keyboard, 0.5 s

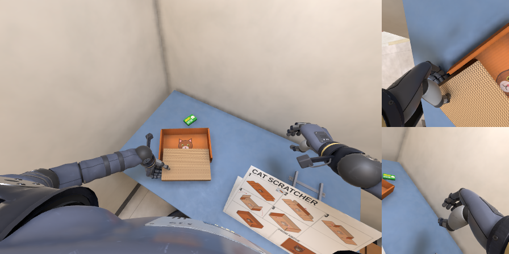R 359 505 268, 0 96 29, 2 -29 96, 31, tips 14 24 124, 21 69 125, 4 70 125, -13 70 122, -27 73 110. L -137 814 268, 68 74 -1, 74 -68 -1, 36, tips 8 -20 122, 21 -71 126, 4 -70 127, -13 -73 122, -27 -67 109. Base. Head 12 57. Camera 849, 0 84 54, 100 0 0

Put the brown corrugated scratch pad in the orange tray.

L> a28 r8 s5 z14 thumb 6 3 2 index 0 -6 -1 middle 0 -6 -1 ring 1 -3 -1 little 0 -5 0
